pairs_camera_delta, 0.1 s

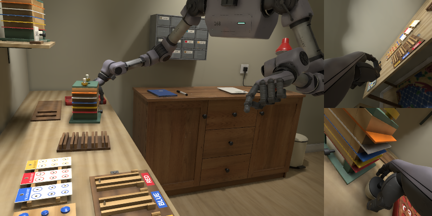R -384 -32 1431, -5 97 26, -87 8 -48, 75, tips 15 2 124, 25 92 126, 5 92 126, -11 40 66, -27 37 59. L 274 19 674, -15 95 -28, 80 28 52, 0, tips 32 -78 94, 26 -110 121, 5 -40 64, -11 -38 59, -27 -36 54. Base. Camera 396, 5 -97 -26

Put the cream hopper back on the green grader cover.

R: position x=+0 y=+0 z=+0 rotation rx=+0.2 ry=+0.0 rz=+0.0 grip=+1 thumb thumb_x=+0 thumb_y=+1 thumb_z=+0 index index_x=+0 index_y=+0 index_z=+0 middle middle_x=+0 middle_y=+0 middle_z=+0 ring ring_x=+0 ring_y=+0 ring_z=-1 little little_x=+0 little_y=+0 little_z=+0 | L: position x=+0 y=+0 z=+0 thumb thumb_x=+0 thumb_y=+0 thumb_z=+0 index index_x=+0 index_y=+1 index_z=+0 middle middle_x=+0 middle_y=+0 middle_z=+1 ring ring_x=+0 ring_y=+0 ring_z=+0 little little_x=+0 little_y=+0 little_z=+0 | base forward=+0 left=+0 turn_left=+0.0
